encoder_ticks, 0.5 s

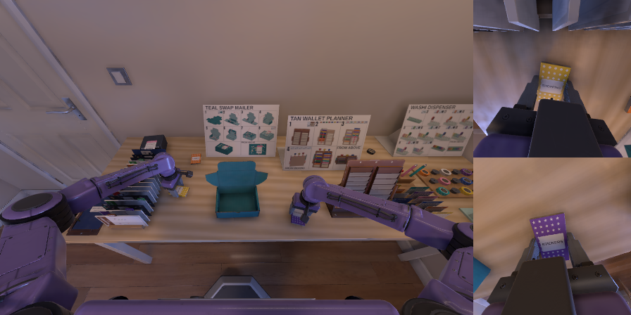R joints 64 66 88 112 -87 -83 88, 424 -281 17, 0 0 -100, -25 -97 0, 57. L joints 74 50 81 82 -75 -81 137, 541 294 17, 0 0 -100, 98 -19 0, 51. Torso joints 799. Base. Head 0 48. Camera 130 0 713, 67 0 -74, 0 -100 0
2774,2798,3048,3317,1063,1101,3052,57,2895,2612,2971,2985,1199,1127,3612,51,799,0,0,2048,2048,2593

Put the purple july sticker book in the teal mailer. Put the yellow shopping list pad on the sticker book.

2824,2839,3096,3381,1162,996,3090,51,2970,2650,2976,3048,1264,1040,3657,46,799,0,0,2048,2047,2592
